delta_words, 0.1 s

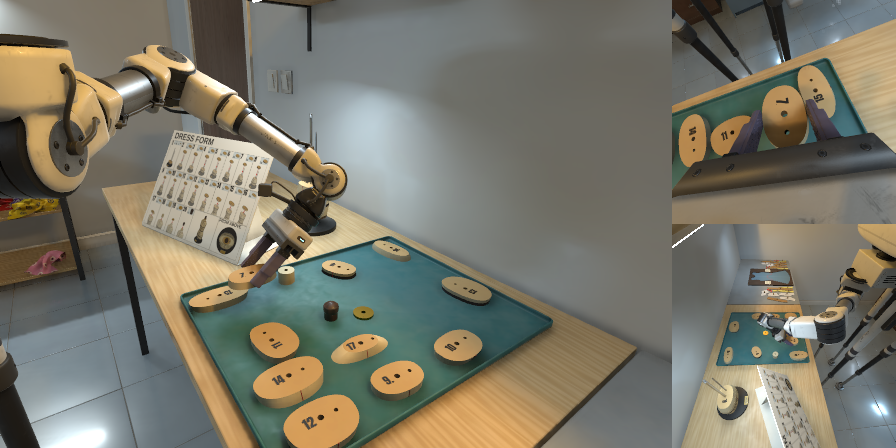R -150 358 641, -63 70 -32, -45 0 89, 60. Base. Camera 447, 1 37 93, 100 -2 0

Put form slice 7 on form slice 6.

R right 18 up 40 away 44 tipaway 2 cw 12 tipright 5 close 4 B500500500
